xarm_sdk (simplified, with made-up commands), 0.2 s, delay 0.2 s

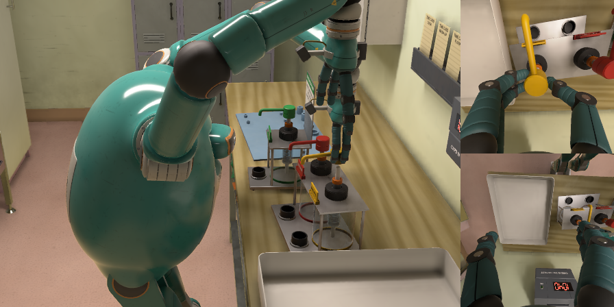R 342 -352 450, 0 0 -100, 0 100 0, 126, tips 0 -75 146, 12 74 147, -12 74 147. L 422 -145 258, 0 0 -100, 18 98 0, 24, tips 0 21 145, 12 -20 147, -12 -20 146. Base. Camera 1 -1374 868, 12 89 -43, 99 -13 0
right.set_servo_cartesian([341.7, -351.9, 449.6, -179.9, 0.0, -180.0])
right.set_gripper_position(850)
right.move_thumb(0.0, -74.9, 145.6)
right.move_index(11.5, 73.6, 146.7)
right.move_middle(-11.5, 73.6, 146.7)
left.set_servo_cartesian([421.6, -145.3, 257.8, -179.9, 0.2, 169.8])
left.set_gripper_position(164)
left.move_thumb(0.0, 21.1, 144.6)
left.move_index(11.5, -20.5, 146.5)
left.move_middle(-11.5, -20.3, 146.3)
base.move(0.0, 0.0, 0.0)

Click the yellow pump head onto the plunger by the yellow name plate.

right.set_servo_cartesian([341.7, -351.6, 449.7, -180.0, 0.0, -180.0])
left.set_servo_cartesian([422.9, -146.7, 255.5, -179.7, 0.4, 170.4])
left.set_gripper_position(65)
left.move_thumb(0.0, -8.6, 129.3)
left.move_index(11.5, 5.5, 135.6)
left.move_middle(-11.5, 3.7, 136.5)
base.move(0.0, -0.1, 0.0)
